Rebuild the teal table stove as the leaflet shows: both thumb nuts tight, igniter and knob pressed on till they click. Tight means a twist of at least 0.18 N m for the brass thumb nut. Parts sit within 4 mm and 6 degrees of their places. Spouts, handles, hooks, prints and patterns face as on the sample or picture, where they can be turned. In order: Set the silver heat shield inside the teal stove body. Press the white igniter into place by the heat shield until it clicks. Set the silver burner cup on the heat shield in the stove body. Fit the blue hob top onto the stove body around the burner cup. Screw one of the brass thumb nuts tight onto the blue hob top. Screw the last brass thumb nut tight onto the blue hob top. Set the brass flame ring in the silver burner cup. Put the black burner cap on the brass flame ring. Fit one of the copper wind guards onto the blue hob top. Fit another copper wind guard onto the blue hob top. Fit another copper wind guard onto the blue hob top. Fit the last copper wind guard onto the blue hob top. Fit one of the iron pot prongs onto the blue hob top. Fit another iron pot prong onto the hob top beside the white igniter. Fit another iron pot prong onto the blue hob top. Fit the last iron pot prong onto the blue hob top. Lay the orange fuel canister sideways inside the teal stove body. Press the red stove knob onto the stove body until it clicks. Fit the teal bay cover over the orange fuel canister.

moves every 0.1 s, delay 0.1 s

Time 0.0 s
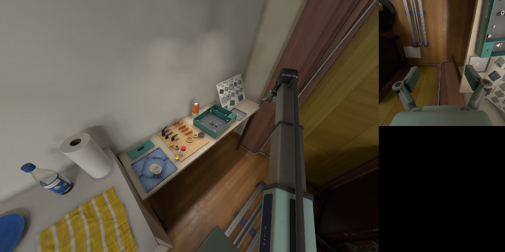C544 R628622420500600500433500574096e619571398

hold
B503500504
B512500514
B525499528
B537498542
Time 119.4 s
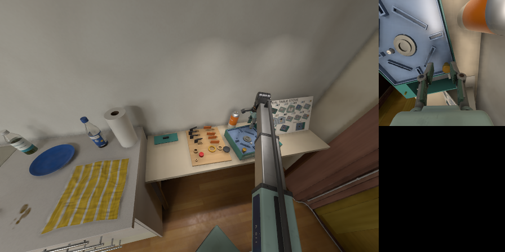C543 R612661428500600500494500600048e603606403

R442502470500480500500
R442505469500480500500
R443507470500480500500
R442507470500479500500
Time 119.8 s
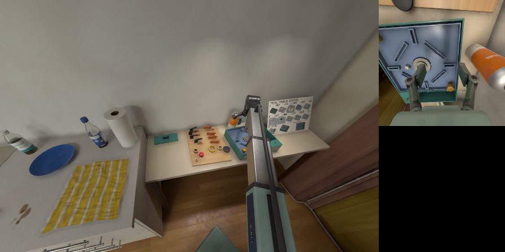C544 R592662418500600501469500595071e584607392

R443507470500479501500
R443508470499479501500
R443509470499479500500
R443511471500479500500
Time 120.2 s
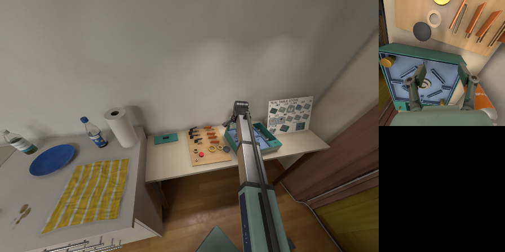C543 R571665407500600500445500584071e565610381

R443513471500479500500
R445515472500480501500
R449518474500480501500
R461519480500485501500
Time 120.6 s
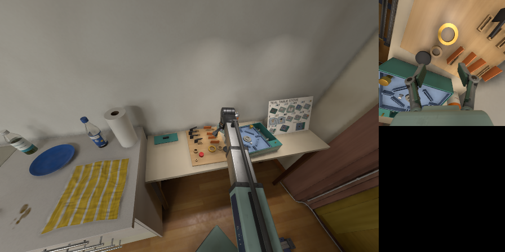C544 R551669397500600500426500567071e548615370

R474519486500490500500
R488513493500495500500
R495507497
hold
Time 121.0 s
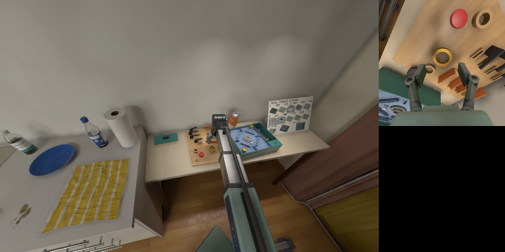C544 R542675392500600501418500557071e543619366

hold
hold
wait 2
R500511501499500500500
R500523501499499499500
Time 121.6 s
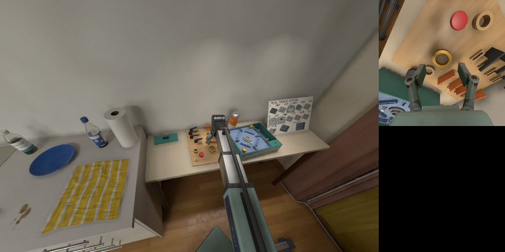C543 R542676392500600500418500557071e543620367

R500531501
R500529501
R500519500
hold
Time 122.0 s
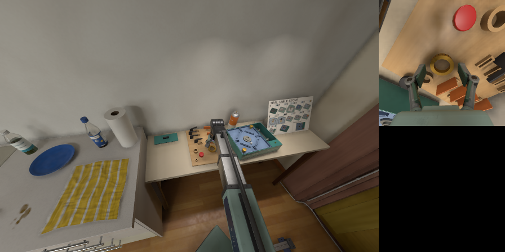C544 R542686392501600500418501557071e542628368

hold
hold
R500500500500500500460
R500500500500500500460
R500500500500500500460
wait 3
